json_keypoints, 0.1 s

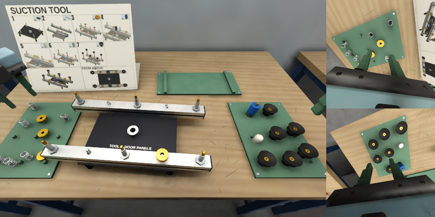R 419 -381 1017, 0 0 -100, 9 100 0, 46. L 502 402 973, 0 0 -100, 84 -55 0, 47. Base. Head 0 50. Camera 200 0 1281, 65 0 -76, 0 -100 0
{"right": {"points": [418.7, -381.9, 1137.4, 415.8, -414.3, 1017.3, 421.7, -348.4, 1017.6]}, "left": {"points": [502.3, 401.7, 1092.8, 529.9, 383.5, 972.8, 474.0, 419.8, 972.9]}, "base": [0.0, 0.0, 0.000], "head": [-0.001, 0.869]}

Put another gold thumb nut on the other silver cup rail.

{"right": {"points": [418.8, -381.7, 1137.3, 415.8, -414.2, 1017.2, 421.7, -348.3, 1017.5]}, "left": {"points": [503.1, 408.7, 1050.8, 533.9, 394.3, 931.0, 473.8, 423.0, 930.6]}}
